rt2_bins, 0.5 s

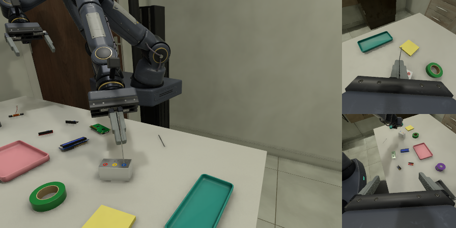R 437 -80 256, 8 73 -68, 99 -15 -5, 110. L 544 479 100, 44 64 -64, 82 -57 0, 1. Camera 811 799 322, -76 -52 -38, -57 83 0

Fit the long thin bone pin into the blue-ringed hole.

0 128 128 128 128 128 128 0 127 128 122 128 128 128 255
